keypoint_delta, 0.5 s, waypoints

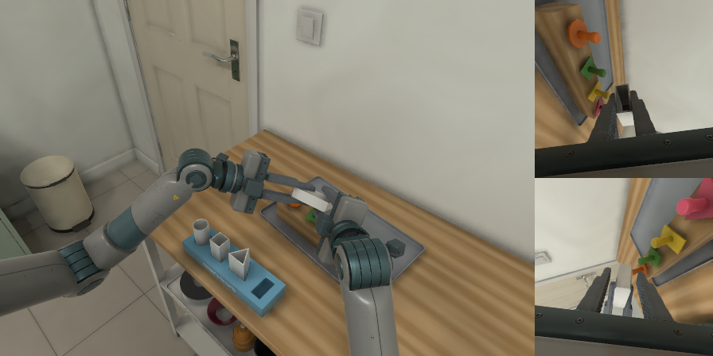R 132 541 552, -7 40 91, -29 87 -40, 48. L 95 540 578, 92 38 13, 30 -86 41, 23. Camera 719, 1 65 76, 100 -1 0

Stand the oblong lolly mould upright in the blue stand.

R534497457477496502503509497 L488496486494522494493508510
